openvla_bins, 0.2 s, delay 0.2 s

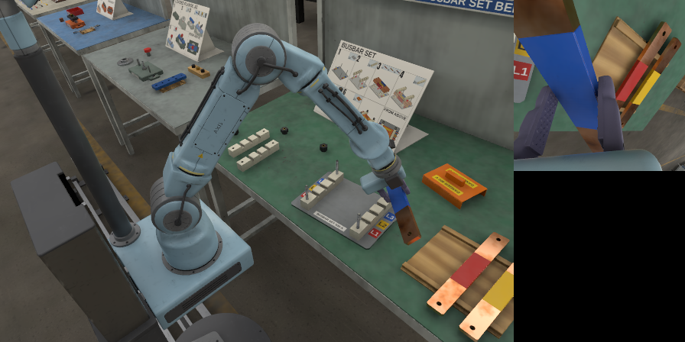R 375 49 934, 62 63 48, 79 -45 -43, 40. Camera 824, -12 -77 -63

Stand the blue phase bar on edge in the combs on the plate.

119 121 138 127 124 98 4
